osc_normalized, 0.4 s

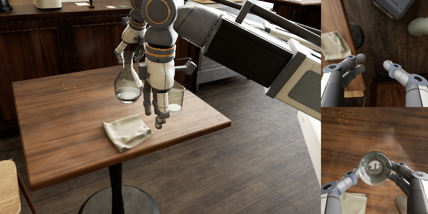R 783 -237 921, 33 -24 -92, -57 -82 1, 46, tips 0 -33 145, 12 31 147, -12 31 147. L 559 151 943, 5 -7 -100, -53 84 -8, 34, tips 0 26 145, 12 -25 147, -12 -25 147. Camera 420 653 1269, 22 -84 -50, -96 -27 4

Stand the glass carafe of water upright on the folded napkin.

[0.028, -0.022, -0.083, 0.000, 0.000, 0.000, 0.72, 0.000, 0.067, -0.018, 0.000, -0.055, -0.012, 0.000, -0.053, -0.011, 0.000, 0.000, 0.000, 0.000, 0.000, 0.000, 0.45, 0.000, 0.000, 0.000, 0.000, 0.000, 0.000, 0.000, 0.000, 0.000]
